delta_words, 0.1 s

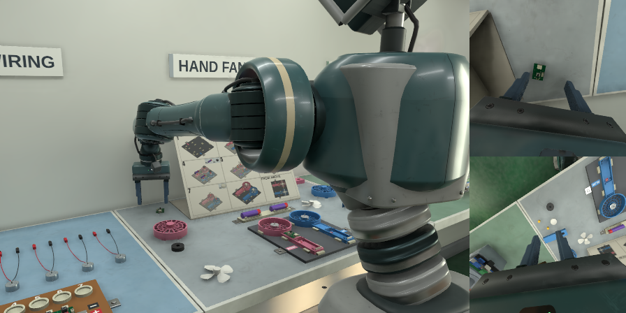R 469 186 1060, 0 100 0, -95 0 -31, 32. L -255 376 1093, 0 100 5, -99 0 -17, 70. Base. Camera 417, 0 21 98, 100 -1 0

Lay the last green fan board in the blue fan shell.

R right 0 L right 4 down 13 away 1 tipaway 0 B500500500
